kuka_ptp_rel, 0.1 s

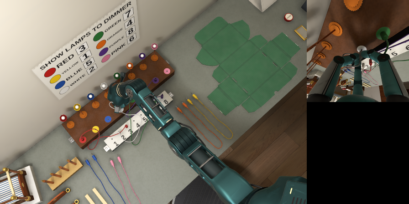R joints 26 52 42 24 -59 166, 661 -205 866, 6 25 -97, -98 22 -1, 4, tips 0 -4 152, 16 9 151, -7 4 152. Torso joints 649. Base. Camera 352 89 2211, 13 -27 -96, -91 -41 0

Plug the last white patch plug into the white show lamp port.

PTP_REL {A1 -0.01, A2 0.17, A3 -0.62, A4 0.10, A5 0.40, A6 -0.20}
GRIP(21.1)
